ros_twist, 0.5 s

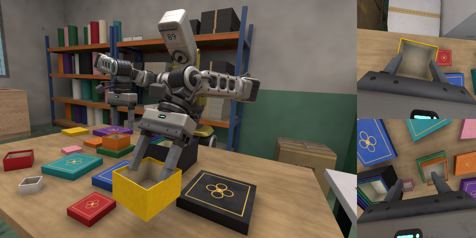R 460 -51 937, 0 0 -100, 0 -100 0, 74. L 694 258 931, 52 -7 -85, -14 -99 -1, 71. Base. Camera 951 453 1097, -87 -46 -19, -47 88 5

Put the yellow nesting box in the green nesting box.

right_twist: {linear: {x: 0.000, y: 0.000, z: 0.000}, angular: {x: 0.00, y: 0.00, z: 0.00}}
right_gripper: {position: 0.074}
left_twist: {linear: {x: -0.182, y: -0.077, z: 0.067}, angular: {x: -0.01, y: 0.01, z: 0.09}}
left_gripper: {position: 0.075}
cmd_vel: {linear: {x: 0.000, y: 0.000}, angular: {z: 0.000}}
